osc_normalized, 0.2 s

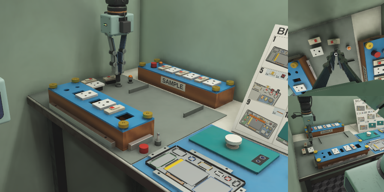R 577 198 872, 0 0 -100, 100 0 0, 12. Base. Camera -69 -619 1200, 64 67 -38, 73 -68 2

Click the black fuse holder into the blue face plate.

[-0.182, -0.034, 0.197, 0.017, 0.010, 0.000, 0.90, 0.000, 0.000, 0.000]
